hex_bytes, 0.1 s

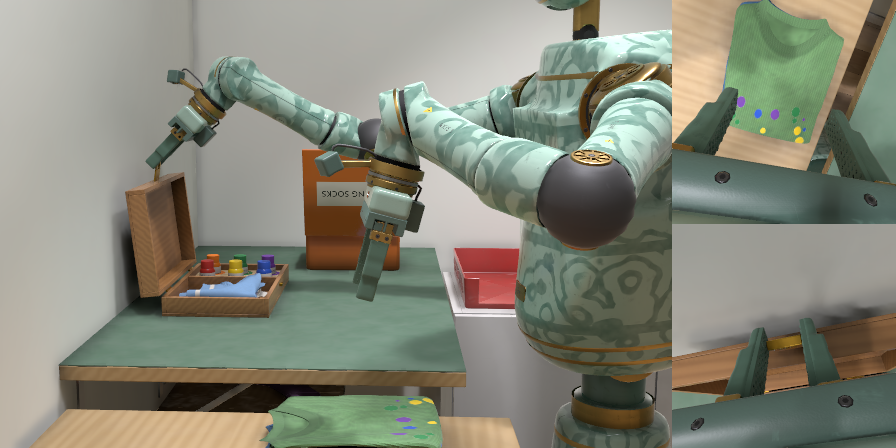R -331 142 1689, -71 71 3, 6 1 100, 28. L 35 245 1110, -26 97 -2, -2 1 100, 77. Base. Camera 399, 0 15 99, 100 0 0

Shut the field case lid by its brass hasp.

7667FB763800800800C178008008008008008004CB800800800
